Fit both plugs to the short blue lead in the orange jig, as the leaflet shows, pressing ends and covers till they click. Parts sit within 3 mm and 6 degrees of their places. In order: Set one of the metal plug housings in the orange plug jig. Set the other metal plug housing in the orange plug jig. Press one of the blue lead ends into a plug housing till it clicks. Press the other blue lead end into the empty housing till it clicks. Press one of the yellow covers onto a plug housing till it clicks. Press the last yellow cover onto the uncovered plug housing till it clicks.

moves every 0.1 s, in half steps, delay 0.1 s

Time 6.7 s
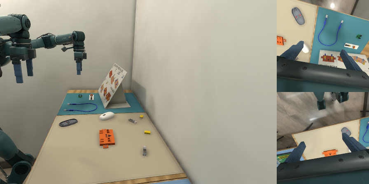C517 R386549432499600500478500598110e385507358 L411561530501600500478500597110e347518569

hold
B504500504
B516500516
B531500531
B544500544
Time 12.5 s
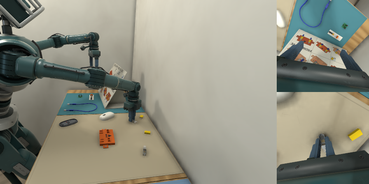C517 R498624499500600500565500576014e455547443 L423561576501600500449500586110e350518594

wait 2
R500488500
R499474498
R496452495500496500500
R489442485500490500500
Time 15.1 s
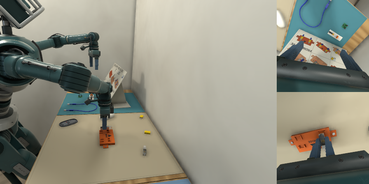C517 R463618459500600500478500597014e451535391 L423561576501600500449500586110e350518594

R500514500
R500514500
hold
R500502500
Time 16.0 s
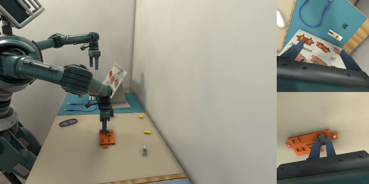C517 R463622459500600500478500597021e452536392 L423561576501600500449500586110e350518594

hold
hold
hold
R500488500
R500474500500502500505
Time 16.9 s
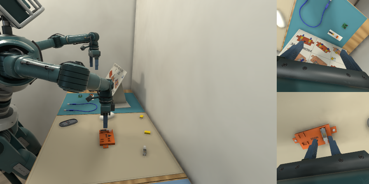C517 R465611457500600500487500599033e450533389 L423561576501600500449500586110e350518594

R566484458500566500500
R571488454500570500500
R572492453500572500500
R572496453500572500500e498496494
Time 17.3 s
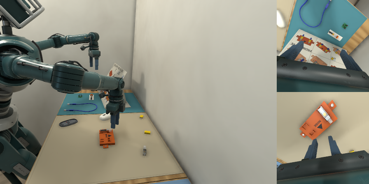C517 R479608448500600500536500593033e447533384 L423561576501600500449500586110e350518594

R571502454500572500500e500498500
R571508454500572500500e504500505
R571516454500572500500
R571520454499570498500
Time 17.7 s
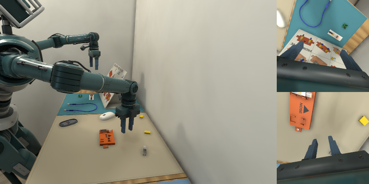C517 R494609438499600500579500561033e447532384 L423561576501600500449500586110e350518594

R569522455499568498500
R566522458500566500500
R556520465500556500500
R543518471500544500500
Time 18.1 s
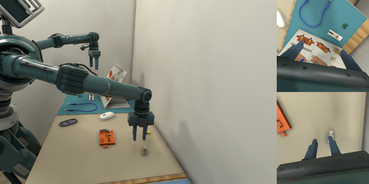C517 R509613428499600500599501514033e450535388 L423561576501600500449500586110e350518594

R530512481499530498500
R518506487499518498500
R509502496499508498500
hold
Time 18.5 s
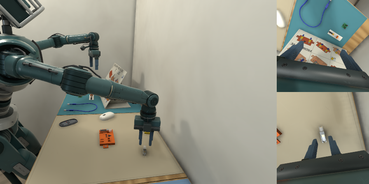C517 R514615424500600500600500494033e451537392 L423561576501600500449500586110e350518594

R500500500500500500500
hold
R499502498
R499512496
R498524494
R499530496
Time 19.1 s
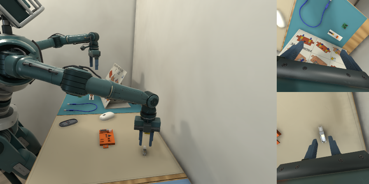C517 R514616424500600500600500494033e451538392 L423561576501600500449500586110e350518594

R499532496
R499528498
R500522500
R498512501
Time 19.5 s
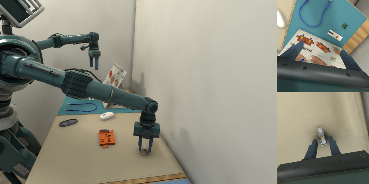C517 R514623423500600500600500494033e452540393 L423561576501600500449500586110e350518594

hold
hold
R502500499500500500467
hold
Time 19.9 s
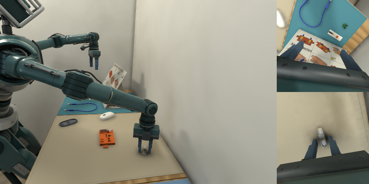C517 R514624423500600500600500494033e452541394 L423561576501600500449500586110e350518594

hold
hold
hold
hold
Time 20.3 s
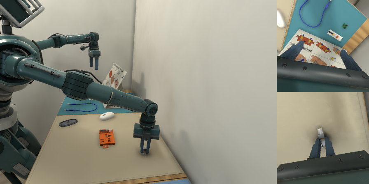C517 R514625423500600500600500494014e452541394 L423561576501600500449500586110e350518594

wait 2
R500486500
R498472501500502500500
R492452503500506500500
R482442506500514500500
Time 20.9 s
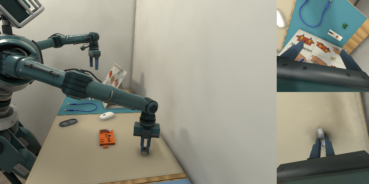C517 R514622423500600500600500493014e451540393 L423561576501600500449500586110e350518594

R458456513500534500500e482466461
R432480522501554502500
R414496528501566502500
R406500531501572502500
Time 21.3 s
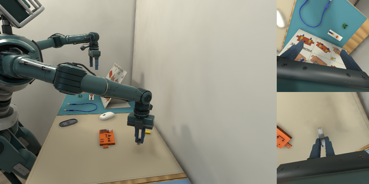C517 R505613426500600500595500470014e448534385 L423561576501600500449500586110e350518594

R403502533500576503500
R403502533500576503500
R406502533501574502500
R411502530501570502500
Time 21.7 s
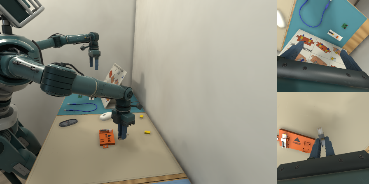C517 R485613433500600500566500425014e443533377 L423561576501600500449500586110e350518594

R424504525500560503500
R442510519500546503500
R467518512500528500500
R486524505500512500500
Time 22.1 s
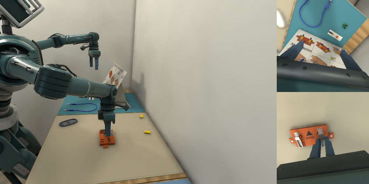C517 R469614439500600500527500404014e441534375 L423561576501600500449500586110e350518594

R497516502
R500506500
hold
hold
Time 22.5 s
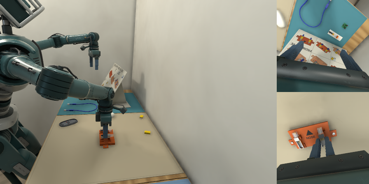C517 R467618440500600500522500402014e441535375 L423561576501600500449500586110e350518594

hold
R500504500502500499500
R500510500
R499514498
R500514500
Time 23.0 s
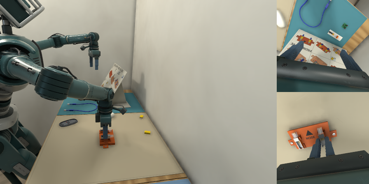C517 R467619439500600501522501402014e441535375 L423561576501600500449500586110e350518594

R500514500
R500512500
R500508500
hold
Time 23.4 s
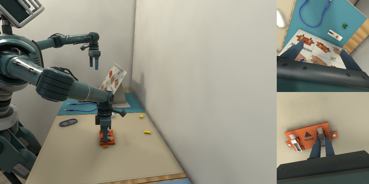C517 R467622439500600501522500402014e441536376 L423561576501600500449500586110e350518594

hold
R500500500500500500514
hold
hold
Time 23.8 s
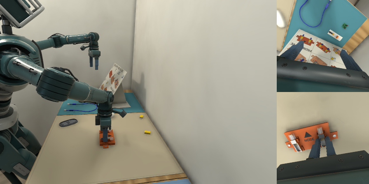C517 R467622439500600500522500402021e442536376 L423561576501600500449500586110e350518594

hold
hold
hold
R500488500 L495510496500502500460
R497472502e498484494 L486524491500504500460
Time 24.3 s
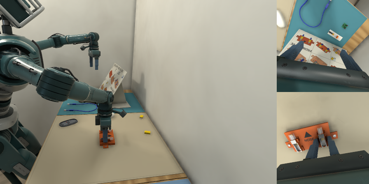C517 R467622439500600500522500402028e442536376 L423561576501600500449500586110e350518594

R482454513 L472546481500510500460
R461446528 L463566472500514500460
R435456547 L454586467500516500460
R414468562498500501500 L448596461500518500460
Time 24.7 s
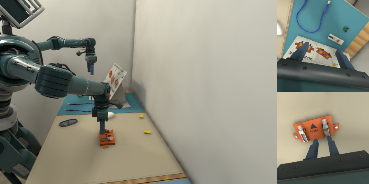C517 R461612444501600501522501402028e441533375 L417572572501600500456500590077e346523596

R412476563 L444600459500520500460
R424480555 L444600459500520500467e471536508
R445488540 L444600459498520501500e476532505
R466492525 L446596460498520501500
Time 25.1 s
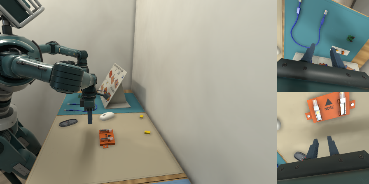C517 R444607457501600500522500402028e447533383 L405594563501600500470500595041e339531598

R485496511 L450588462500518500500
L457574467500516500500
L469552478500512500500
L483532487500506500500
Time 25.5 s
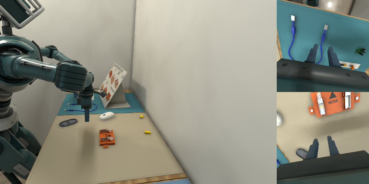C517 R441606459500600500522500402028e449533387 L394612555500600500483500598031e335539599

L491516494
hold
hold
hold
L501508502
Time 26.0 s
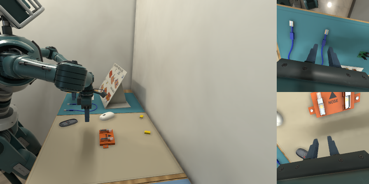C517 R441606459500600500522500402028e449533387 L392615554500600500484500599031e335541599

L500518503
L498530501
L497538502
L498536504
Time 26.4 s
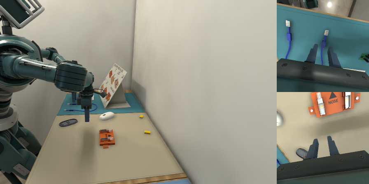C517 R441606459500600500522500402028e449533387 L392620554500600500484500599031e335542598

L498528501
L500518500
L500514500
L500510500
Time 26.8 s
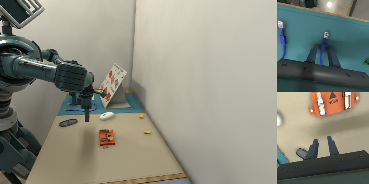C517 R441606459500600500522500402028e449533387 L392626555500600500484500599031e335545598

hold
hold
L500500500500500500470
hold
hold
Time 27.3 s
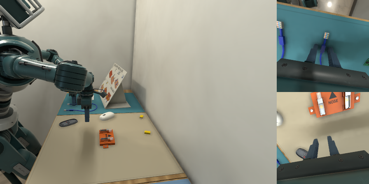C517 R441606459500600500522500402028e449533387 L392627555500600500484500599027e335546598

hold
hold
hold
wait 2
L500488500
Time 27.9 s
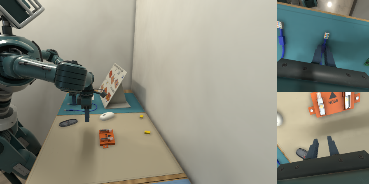C517 R441606459500600500522500402028e449533387 L392627555500600500484500599011e336546598

L500474500
L503450500500496500500
L504430502498492501500
L505414504500486503500
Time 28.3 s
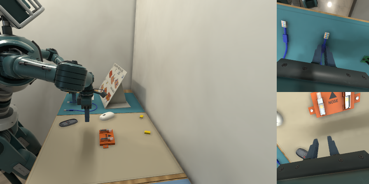C517 R441606459500600500522500402028e449533387 L392621555500600500483500599011e335543598

L507408503501482504500e501456504
L508406504498478511500
L508406501494476519500
L508408501490476524500
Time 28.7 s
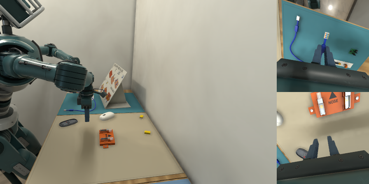C517 R441606459500600500522500402028e449532387 L394601556497600499470500595011e335535599

L508408501490474524500
L508408501489472523500
L507408500488470521500e521464492
L508410497488470521500e517462493
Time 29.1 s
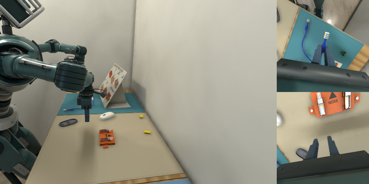C517 R441606459500600500522500402028e449532387 L396581556481598489452500588011e340528598

L506410495487468519500
L507410493486466518500
R498500501 L507410493486466518500
L506412491483466517500
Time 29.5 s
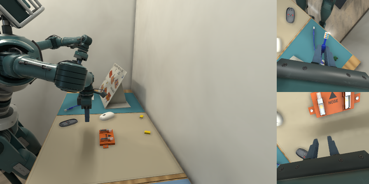C517 R441606459500600500522500402028e449532387 L397561555472592473432500573011e343521596

L506412488482464516500
L505412486482462513500e492472496
L505412486481462511500e488472497
L504414485480460510500e484478499
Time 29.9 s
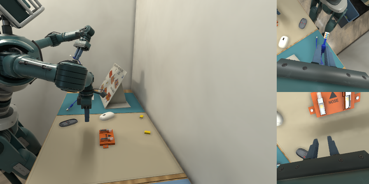C517 R441606459500600500522500402028e449532387 L399541552471584453415500552011e344515595

L506416484479456508500e478482501
L506418484479454505500e470482502
L504422485481450504500
L503432490488444501500
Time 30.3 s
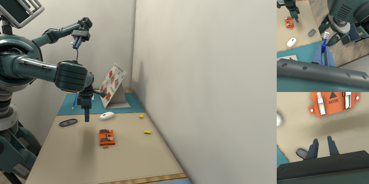C517 R441606459500600500522500402028e449533387 L400522549485574434402500522011e339511595

L501446494496438501500
L501464494500434500500
L501480494500432500500
L503488490500432500500e427496498
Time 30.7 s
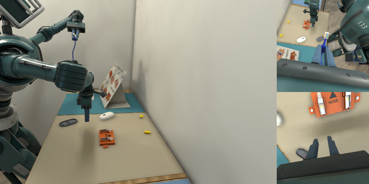C517 R441606459500600500522500402028e449533387 L400510547516570430403500477011e326508596

L503490488502432499500
L504492485502432499500
L504492482500432500500
L506492484500436500500
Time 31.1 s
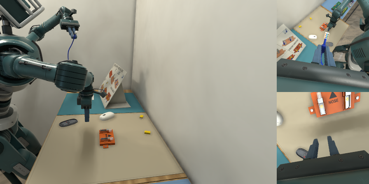C517 R441606459500600500522500402028e449533387 L401507545548570447426500433011e313508595

L506492484500442500500
L505494486500454500500
L505496489500466500500e496472488
L504498495500476500500e495476489
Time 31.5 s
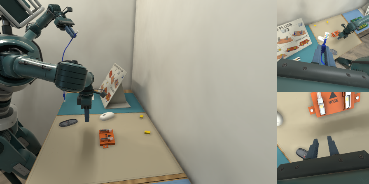C517 R441606459500600500522500402028e449533387 L402506541566570471460500408011e310503593

L502498496500484500500
L500498497500490500500
hold
hold
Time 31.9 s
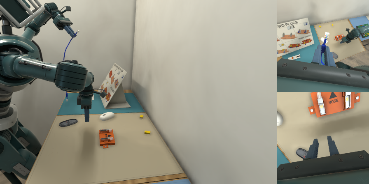C517 R441606459500600500522500402028e449532387 L402505540569569480473500404011e309499591

hold
hold
hold
hold
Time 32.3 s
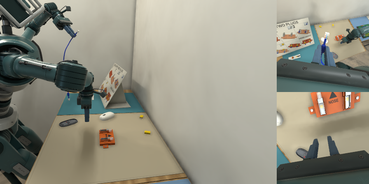C517 R441606459500600500522500402028e449532387 L402505540569569481473500404011e309499591

B499499496
B499496487
B500491473
B500487460
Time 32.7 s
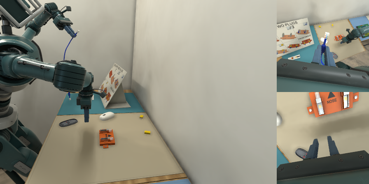C517 R441606457500600500520500402028e448532384 L403505539569569479471500404011e311499591

B499483449
B499481440
B499478433
B498477427
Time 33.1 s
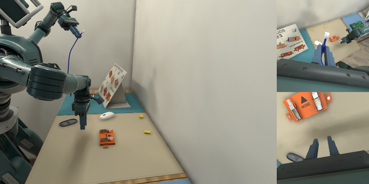C517 R441606436500600500506500400028e438532364 L416505523565570470458500409011e333499588

B498476425
B498476425
L498500501 B498477428
B498478433
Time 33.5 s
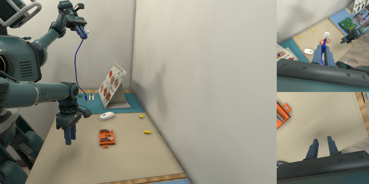C517 R436606405500600500483500401028e417532335 L431505495557570456439500421011e364499577

B499481440
R500500500 B499484449
B499487460
B500491473
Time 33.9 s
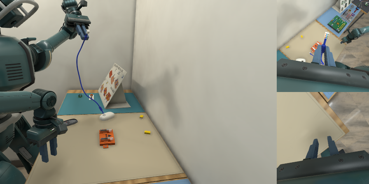C517 R427606381500600500466500406028e395532316 L438505470548570446425500434011e388499564

B500496486
hold
hold
hold
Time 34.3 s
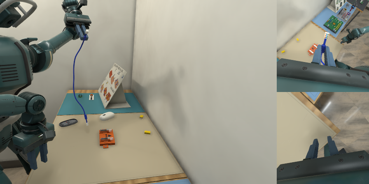C517 R423606374500600500461500408028e388532311 L440505463545570444422500438011e394499559

hold
hold
hold
hold
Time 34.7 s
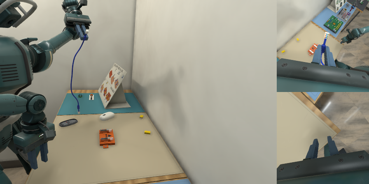C517 R423606374500600500461500408028e388532311 L439505463545570444422500438011e394499559

hold
hold
L498510501500502500500
L495526504500504500500
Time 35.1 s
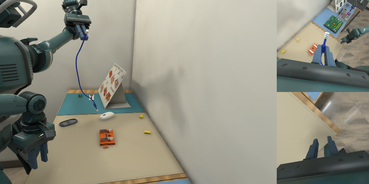C517 R423606374500600500461500408028e388532311 L439505463545570444422500438011e394499559

L493548507501506502500
L491568509502508503500
L493586507510506507500
L495594506517500513500
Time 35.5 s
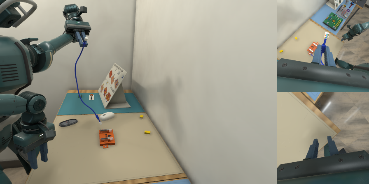C517 R423606374500600500461500408028e388532311 L438515464542570443419500441011e393505562

L500596500521494515500e519496492
L505594496521490515500e526484481
L509592491521486515500e538478470
L512592486519480516500e549476462
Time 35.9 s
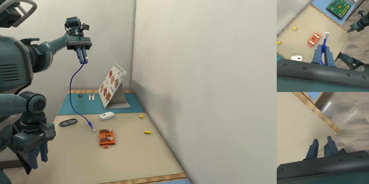C517 R423606374500600500461500408028e388532311 L438536464535581454421500439011e397505560

L514590482519476516500e558472451
L518588480516472516500e563474440
L520586476514468517500e567478432
L520584473513466518500e568486424
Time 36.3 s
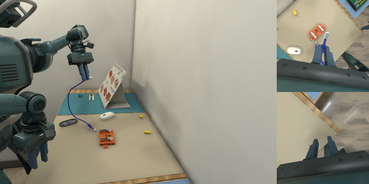C517 R423606374500600500461500408028e388532311 L441556461531591472433500426011e409500550

L521582470513464518500
L521580468511462519500
L521578465508460519500
L522578462508458519500
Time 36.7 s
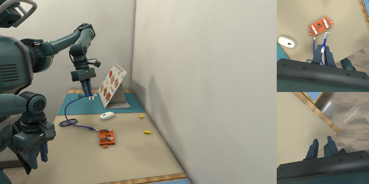C517 R423606374500600500461500408028e388533311 L446575454523597489455500411011e424499532

L522578462506458518500
L522576462504458519500
L524576461502456520500e536550437
L524576461500458520500e530552442
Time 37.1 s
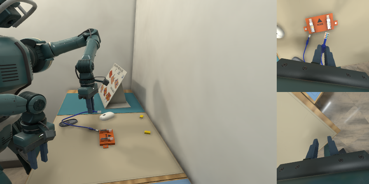C517 R423606374500600500461500408028e388533311 L451592446510599499485500401011e435507515

L521574465499462513500
L517570473499468506500
L515560479498476501500
L511548487500486500500
